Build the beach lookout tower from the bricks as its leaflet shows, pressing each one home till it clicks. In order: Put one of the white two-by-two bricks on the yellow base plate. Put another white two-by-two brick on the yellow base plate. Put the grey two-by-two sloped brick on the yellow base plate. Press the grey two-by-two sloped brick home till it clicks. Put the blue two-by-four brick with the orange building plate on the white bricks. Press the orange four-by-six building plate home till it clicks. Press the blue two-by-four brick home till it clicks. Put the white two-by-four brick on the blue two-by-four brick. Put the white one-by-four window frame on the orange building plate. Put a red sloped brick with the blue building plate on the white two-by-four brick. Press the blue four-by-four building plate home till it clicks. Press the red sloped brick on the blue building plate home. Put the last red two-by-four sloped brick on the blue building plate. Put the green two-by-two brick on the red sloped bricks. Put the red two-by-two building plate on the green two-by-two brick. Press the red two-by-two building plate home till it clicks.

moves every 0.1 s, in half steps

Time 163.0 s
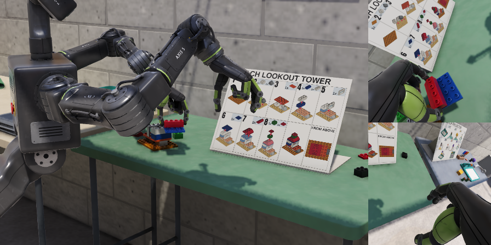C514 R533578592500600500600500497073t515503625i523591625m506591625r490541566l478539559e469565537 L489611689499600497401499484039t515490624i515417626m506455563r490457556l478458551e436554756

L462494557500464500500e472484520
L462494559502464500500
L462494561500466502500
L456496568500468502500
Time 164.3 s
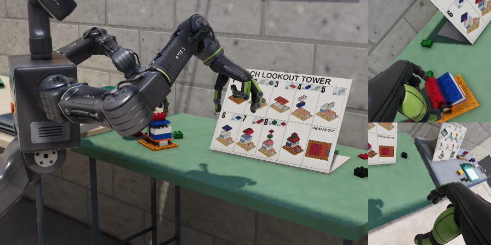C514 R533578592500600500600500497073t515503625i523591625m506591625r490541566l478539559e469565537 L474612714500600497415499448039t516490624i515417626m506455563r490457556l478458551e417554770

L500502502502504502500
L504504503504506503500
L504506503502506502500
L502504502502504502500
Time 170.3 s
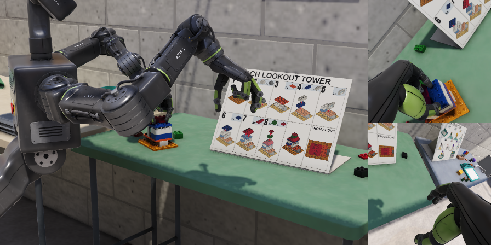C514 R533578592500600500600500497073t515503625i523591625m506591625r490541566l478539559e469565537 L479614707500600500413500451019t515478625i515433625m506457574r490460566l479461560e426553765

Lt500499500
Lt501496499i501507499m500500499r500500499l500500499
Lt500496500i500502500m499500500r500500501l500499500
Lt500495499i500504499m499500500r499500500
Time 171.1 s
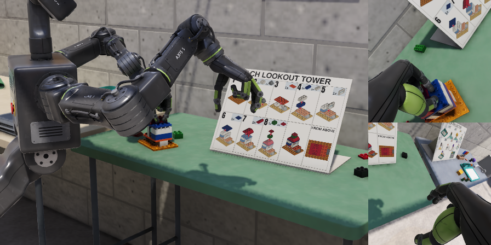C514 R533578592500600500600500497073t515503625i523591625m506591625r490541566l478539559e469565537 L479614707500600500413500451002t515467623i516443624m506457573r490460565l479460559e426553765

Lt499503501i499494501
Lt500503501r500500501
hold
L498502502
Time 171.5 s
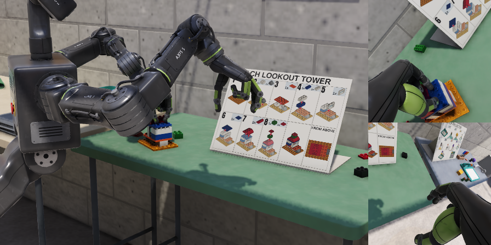C514 R533578592500600500600500497073t515503625i523591625m506591625r490541566l478539559e469565537 L479614707500600500413500451007t515469624i515437625m506457575r490460566l478461559e426553765

L498508502
L498510502
L496510501
L494510501t500501500
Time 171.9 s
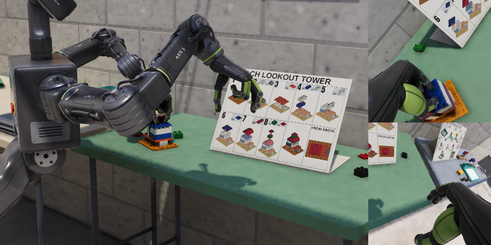C514 R533578592500600500600500497073t515503625i523591625m506591625r490541566l478539559e469565537 L479616707500600500413500451007t515469624i515437625m506457575r490460566l478461559e426554765

L494516501
L494520501
L494522501t500502501
L494526501499500504500t500499500i500502499m500500499
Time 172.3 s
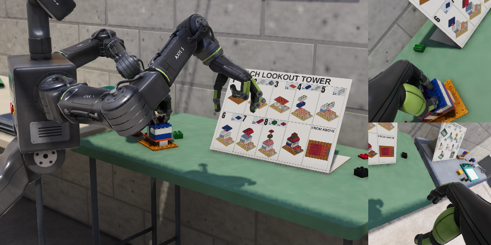C514 R532577592500600500600500497073t515503625i523591625m506591625r490541566l478539559e469565537 L479616707501600500413501451006t515468624i515437625m506457575r490460566l478461559e426555765

L491532503t501493499i501509498m500500497r500499498l501499499
L491536503t502487496i503515495r500500497l501499497
L493536503t502487496i503515496m500500497r500500497
L493540503t501491497i502512496m500500497r500500497l501500498
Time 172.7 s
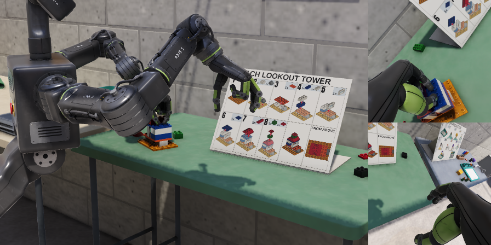C514 R532577592501600500600499497073t515503625i523591625m506591625r490541566l478539559e469565537 L479617707502600500413502451000t516462622i516440624m506456572r490460563l479460557e426556765

L493544503i502512496m500500497r500500497l500500498
L502500502500500502500i501511497m500500497r500500497l500500498
hold
Lm500500497r500499497l500499498
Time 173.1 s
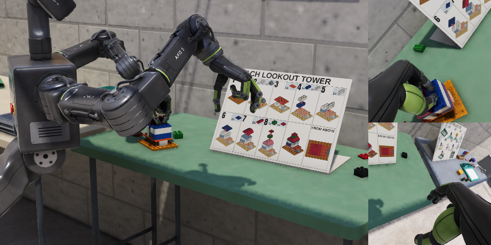C514 R533578592500600500600500497073t515503625i523591625m506591625r490541566l478539559e469566537 L479617707502600499413501451000t516463622i516443624m507456568r490460560l479460554e426556765

Lm500500497l500499498
Lm500500497r500499498l500499498
Lm500500497r500499498l500499498
L498500502t500493498i501507497m500500499r500499500l500500499
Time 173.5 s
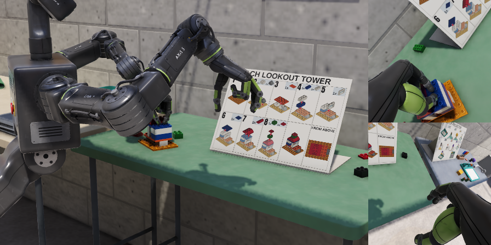C514 R533578592500600500600500497073t515503625i523591625m506591625r490541566l478539559e469565537 L479617707502600500413501451000t516463622i516443624m507456564r490458557l478459551e426556765

L498496502t500499500i500501499m500500502r500500503l501501502
L498490502t499514502i499487501m500500507r500501508l501502506
L498484502t499530502i499472502m500500506l500501504
L498486502t499531501i499470501
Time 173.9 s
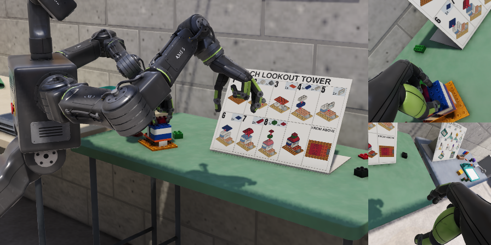C514 R533578592500600500600500497073t515503625i523591625m506591625r490541566l478539559e469565537 L479615707502600500413501451029t515483625i515422626m507456570r491459564l479460556e426555765

Lt500519500i500483500m499500505r499500502l500500502
hold
Lm500500503r500500501
Ll500500502
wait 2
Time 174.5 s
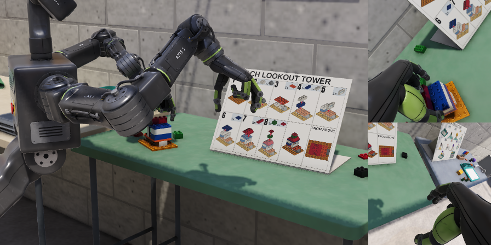C514 R533578592500600500600500497073t515503625i523591625m506591625r490541566l478539559e469565537 L479615707502600500413501451046t515495625i515411625m506456574r490459566l478461560e426555765

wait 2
Lt500502500i500498500
hold
L493498507500502500500
L485498520500506502500
L479500529500506502500
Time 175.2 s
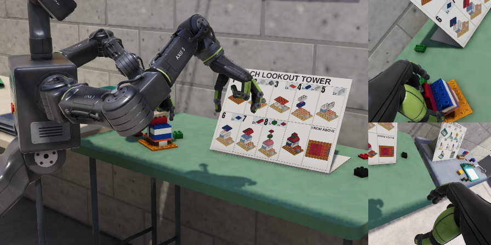C514 R533578592500600500600500497073t515503625i523591625m506591625r490541566l478539559e469565537 L478615710501600499411500454049t515497625i515410625m506456574r490459566l478461560e423555767

L477500531
L482500523
hold
L497500504
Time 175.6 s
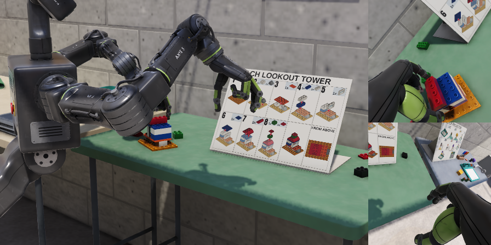C514 R533578592500600500600500497073t515503625i523591625m506591625r490541566l478539559e469565537 L475615713501600499411500454049t515497625i515410625m506456574r490459566l478461560e417556770

hold
L498498502t500496500i500505500
hold
Lt500496500i500505500
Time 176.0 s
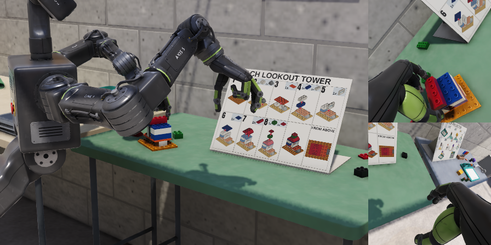C514 R533578592500600500600500497073t515503625i523591625m506591625r490541566l478539559e469565537 L475615714500600500411500454044t515494625i515414625m506456574r490459566l478461560e417556771

Lt500496500i500505500
Lt500496500i500505500
Lt500501500i500501500
Lt501487499i501513499m500500498r500500499l501500499
Lt502472497i503527496m500500497r500500497l501500497
Lt503462492i504537491m500500497
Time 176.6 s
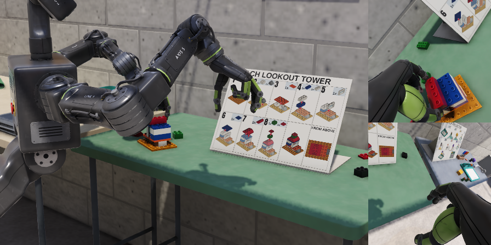C514 R533578592500600500600500497073t515503625i523591625m506591625r490541566l478539559e469565537 L475615714500600500411500454038t515490625i516418625m506456572r490459564l479461558e417556771

Lm500500497r500500497l500500497
Lt502461491i503538490m500500497r500500497
Lt503462491m500500497r500500497l501499498
Lm500500497r500500497l501499498
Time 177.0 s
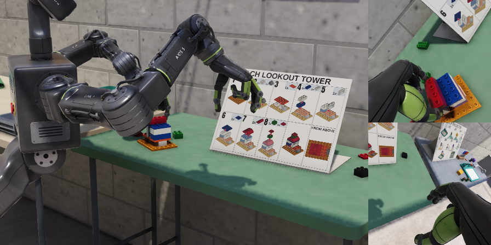C514 R533578592500600500600500497073t515503625i523591625m506591625r490541566l478539559e469565537 L475615713500600499411500454038t515490625i513418625m506456568r490460560l479460555e417556771

hold
Lm500500497r500499497l500500498
hold
L498502502t502462491i506538490m500500497l500499498
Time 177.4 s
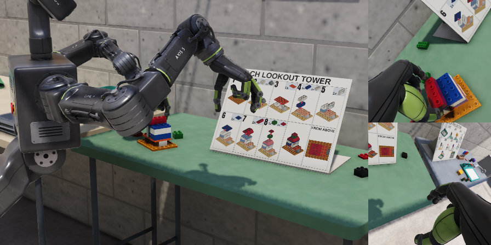C514 R533578592500600500600500497073t515503625i523591625m506591625r490541566l478539559e469565537 L475615713500600499411500454038t516490625i513418625m506456565r491459557l479460552e417556771

L496506501
L496510499t501462491m500499498r499499499l500499499e502498498
L496512499
L494516501
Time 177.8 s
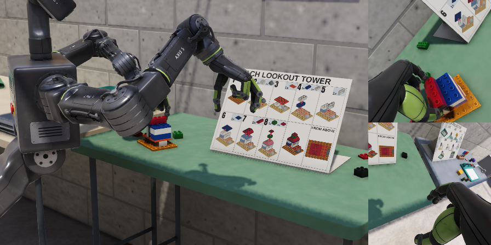C514 R532578592500600500600500497073t515503625i523591625m506591625r490541566l478539559e469566537 L475615713501600499411501454038t515489625i513418625m506455563r490458556l478458551e417556770

L494520501
L492522501499502504500
L492526501t503462491r500499499
L492528501
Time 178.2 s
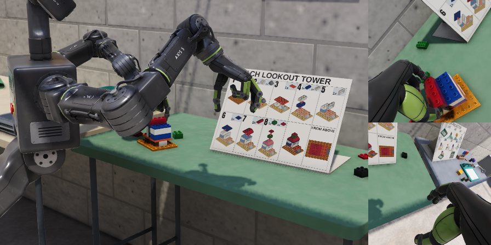C514 R532578592500600500600500497073t515503625i523591625m506591625r490541566l478539559e469566537 L475616713501600499411501454038t515489624i513417625m506455562r490458556l478458551e417557771

L492528501
L492532501
L492534501
L502500502500500500500
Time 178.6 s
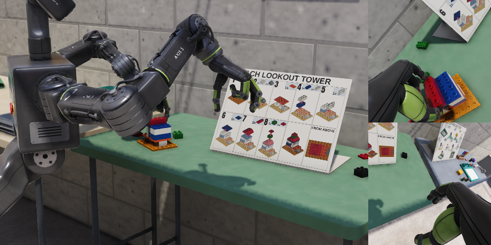C514 R532577592501600500600499497073t515503625i523591625m506591625r490541566l478539559e469566537 L475616713502600499411501454037t515488624i513417625m506455562r490457556l478458551e417557771

hold
L502504502
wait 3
L498498502500500500500
hold
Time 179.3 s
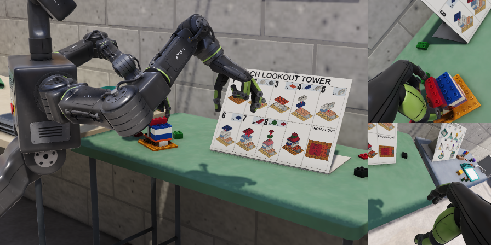C514 R533578592500600500600500497073t515503625i523591625m506591625r490541566l478539559e469566537 L475616713502600499411501454038t516489624i514417625m506455562r490457556l478458551e417557771

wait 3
Lt501479497i503522497
Lt500498500i500502500
Lt500502500i500498500
Lt500503500i500496500
Lt500509499i500492500m500501502r500501502l500501501
Lt500509499i501492500m500501506r500501504l500502504
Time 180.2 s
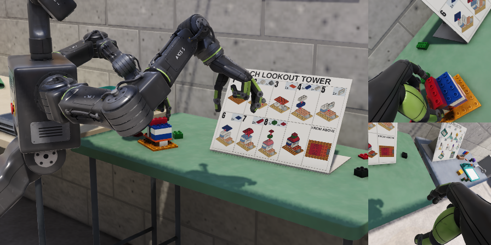C514 R533578592500600500600500497073t515503625i523591625m506591625r490541566l478539559e469566537 L475616714502600499411501454046t516494624i514411625m506456563r490458556l478459551e417557771

Lt499505500i501498500l500501503
Lt499500500m500500506r500501506l501501505
L498494502t499502500i500497500m500500506
L498482502i500496500r500501505l501501504
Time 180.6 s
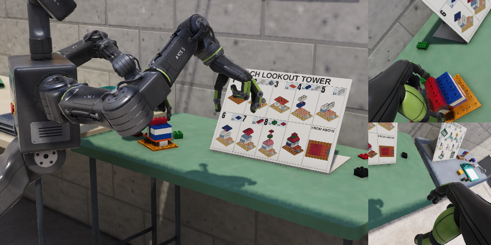C514 R533578592500600500600500497073t515503625i523591625m506591625r490541566l478539559e469566537 L475616714502600499411501454052t515499624i515408625m506457571r490459563l479461557e417557771

L498462502m500500503r500500502l500500502
L498442500500500502500r500500502l500500502
L496434499l500500501
L496442499502500502500
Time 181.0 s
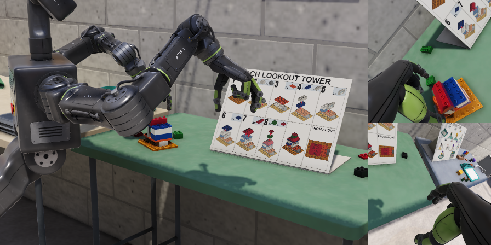C514 R533578592500600500600500497073t515503625i523591625m506591625r490541566l478539559e469566537 L475605713501600499411500454056t515501624i515405625m506457574r490460566l479461560e415552770

L498460502502500502500
L498480502
hold
hold
hold
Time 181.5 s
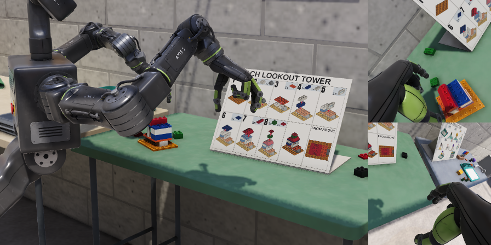C514 R533578592500600500600500497073t515503625i523591625m506591625r490541566l478539559e469566537 L475600714500600500411500454056t515501624i515405625m506457574r490460566l479461560e415549770

R498490502e500492500 L498490500e498486500
R498474502e500478500 L498476500e498470500
R498458502e500462500 L500460502e498460500
R498448502e502458502 L498450502e498458500
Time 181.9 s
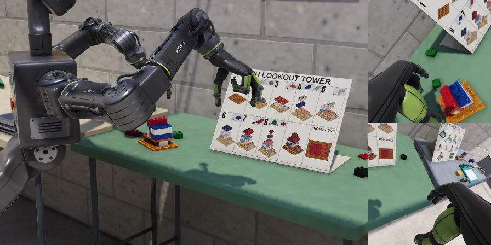C514 R533573592500600500600500497073t515503625i523591625m506591625r490541566l478539559e470561537 L475595714500600500411500454056t515501624i515405625m506457574r490460566l479461560e414544769

R498452502e504462503 L498454502e498460500
R496460501e500464500 L498460502e500464500
R496462499e500464500 L498462502e500464500
R498462500e500464500 L496464499e500464500
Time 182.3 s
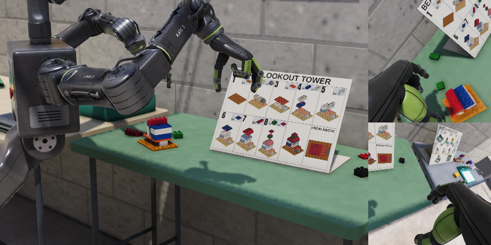C514 R533564592500600500600500497073t515503625i523591625m506591625r490541566l478539559e470553538 L475586714500600500411500454056t515501624i515405625m506457574r490460566l479461560e414536769

R498462502e500464500 L496464499e500464500
R496462501e500466500 L498464502e500466500
R496470501e498468498 L498472502e502468502
Re495478495 L498486502e501480504
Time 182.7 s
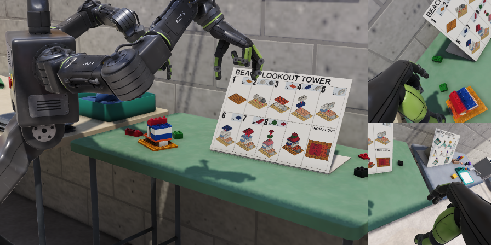C514 R533556592500600500600500497073t515503625i523591625m506591625r490541566l478539559e470545538 L475579714500600500411500454056t515501624i515405625m506457574r490460566l479461560e414528769

hold
hold
hold
hold
